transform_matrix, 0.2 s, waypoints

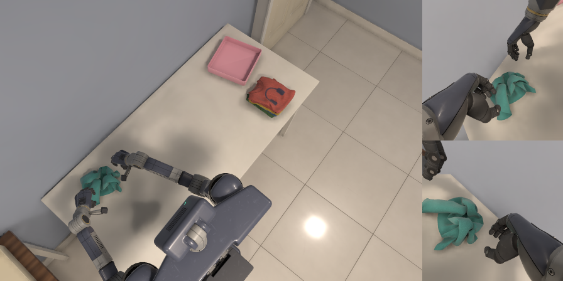R 637 -55 104, 12 9 -99, 95 27 14, 30, tips 15 25 124, 21 69 125, 4 70 125, -12 70 122, -28 73 109. L 589 148 147, 13 -16 -98, -85 50 -20, 27, tips 16 -27 123, 21 -69 125, 4 -69 125, -13 -71 122, -28 -72 109. Base. Camera -78 91 1747, 26 -32 -91, -74 -67 2
right matrix: -0.274 0.955 0.116 0.637 0.960 0.265 0.088 -0.055 0.053 0.136 -0.989 0.104; gripper: 0.030; thumb: 0.015 0.025 0.124; index: 0.021 0.069 0.125; middle: 0.004 0.070 0.125; ring: -0.012 0.070 0.122; little: -0.028 0.073 0.109
left matrix: -0.517 -0.845 0.134 0.589 -0.853 0.496 -0.162 0.148 0.071 -0.199 -0.978 0.147; gripper: 0.027; thumb: 0.016 -0.027 0.123; index: 0.021 -0.069 0.125; middle: 0.004 -0.069 0.125; ring: -0.013 -0.071 0.122; little: -0.028 -0.072 0.109
base: 0.000 0.000 0.000

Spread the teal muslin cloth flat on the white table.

right matrix: -0.205 0.974 0.095 0.647 0.978 0.202 0.045 -0.039 0.025 0.102 -0.995 0.078; gripper: 0.020; thumb: 0.015 0.029 0.123; index: 0.021 0.066 0.125; middle: 0.004 0.068 0.125; little: -0.028 0.072 0.109
left matrix: -0.620 -0.777 0.108 0.586 -0.782 0.602 -0.161 0.148 0.060 -0.184 -0.981 0.142; gripper: 0.031; thumb: 0.015 -0.025 0.124
